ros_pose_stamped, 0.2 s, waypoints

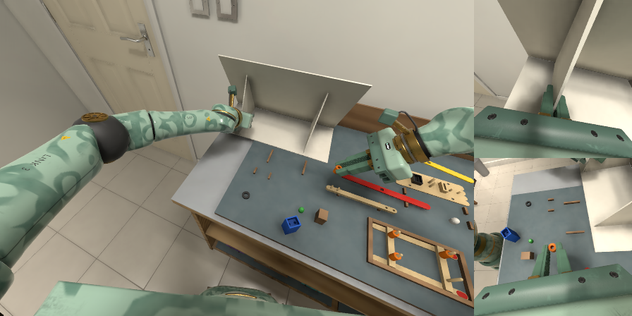R 431 -236 134, 12 61 -78, 98 -18 0, 14. L 712 27 57, 79 -27 -55, -33 -94 0, 3. Base. Camera 143 7 512, 62 6 -78, 9 -100 0
right_pose: {position: {x: 0.4310, y: -0.2358, z: 0.1339}, orientation: {x: -0.726, y: -0.604, z: -0.255, w: 0.209}}
right_gripper: {position: 0.0135}
left_pose: {position: {x: 0.7120, y: 0.0273, z: 0.0571}, orientation: {x: 0.868, y: -0.147, z: 0.467, w: 0.078}}
left_gripper: {position: 0.0028}
base: {forward: 0.0000, left: 0.0000, turn_left: 0.000}

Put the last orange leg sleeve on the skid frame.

right_pose: {position: {x: 0.4312, y: -0.2359, z: 0.1338}, orientation: {x: -0.726, y: -0.604, z: -0.255, w: 0.209}}
right_gripper: {position: 0.0000}
left_pose: {position: {x: 0.6997, y: -0.0090, z: 0.0565}, orientation: {x: 0.868, y: -0.150, z: 0.467, w: 0.081}}
left_gripper: {position: 0.0000}
base: {forward: 0.0000, left: 0.0001, turn_left: 0.000}
